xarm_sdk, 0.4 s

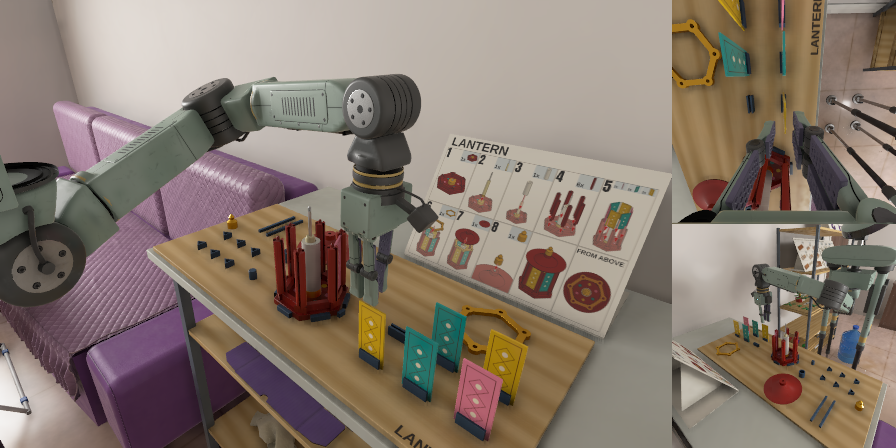R 544 -335 157, 0 0 -100, -100 9 0, 22. Base. Camera 147 -607 480, 69 59 -43, 65 -76 0
arm.set_servo_cartesian([544.3, -334.5, 157.2, 179.7, 0.1, -95.0])
arm.set_gripper_position(155)
base.move(0.0, 0.0, 0.0)

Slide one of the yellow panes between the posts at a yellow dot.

arm.set_servo_cartesian([542.3, -337.0, 150.3, 179.7, 0.1, -94.0])
base.move(-0.3, 0.1, 0.0)
